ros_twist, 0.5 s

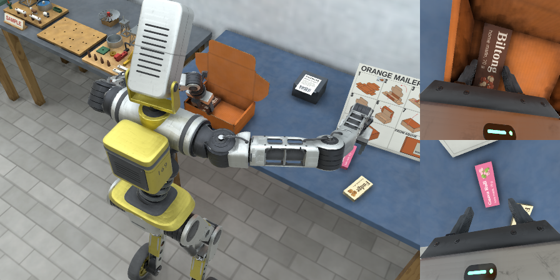R 489 -521 103, 18 0 -98, 1 -100 0, 78. L 476 100 25, 36 -2 -93, -6 -100 0, 55. Base. Camera -628 -593 1285, 56 34 -75, 51 -86 -1

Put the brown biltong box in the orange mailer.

right_twist: {linear: {x: 0.049, y: 0.001, z: -0.073}, angular: {x: 0.00, y: 0.00, z: 0.00}}
right_gripper: {position: 0.078}
left_twist: {linear: {x: 0.000, y: 0.001, z: 0.004}, angular: {x: 0.00, y: -0.01, z: 0.00}}
left_gripper: {position: 0.070}
cmd_vel: {linear: {x: 0.000, y: 0.000}, angular: {z: 0.000}}
